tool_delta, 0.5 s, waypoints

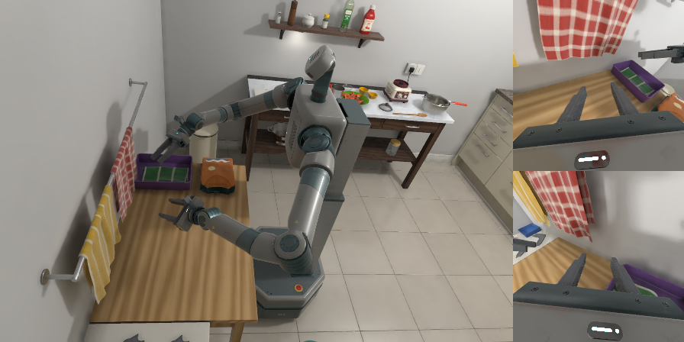R -327 1034 1227, -58 43 -70, -62 32 71, 60. L -222 1040 933, -70 47 53, 40 -36 84, 60. Base. Camera 1238, 9 65 76, 99 -13 0

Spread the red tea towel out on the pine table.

R512468546513537469500 L567377488492544535500 B500500500
